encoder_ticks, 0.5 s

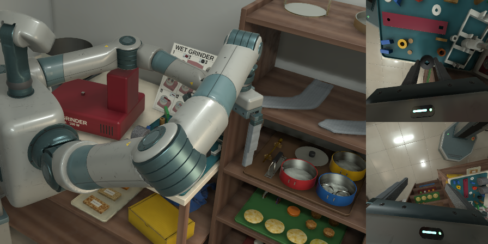R joints -1 122 29 108 -51 102 -149, 400 -452 385, 0 0 -100, 0 100 0, 128. L joints 97 -2 -98 70 -81 84 -159, 636 -116 75, 0 0 -100, 77 64 0, 47. Torso joints 624. Base. Camera -260 -1080 1012, 54 66 -53, 80 -60 7
2031,3431,2379,3279,1470,3207,356,128,3148,2027,930,2849,1128,3007,238,47,624,0,0,2048

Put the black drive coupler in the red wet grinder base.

2031,3431,2379,3281,1471,3207,358,128,3199,2129,936,2997,1156,3011,334,32,625,0,0,2048
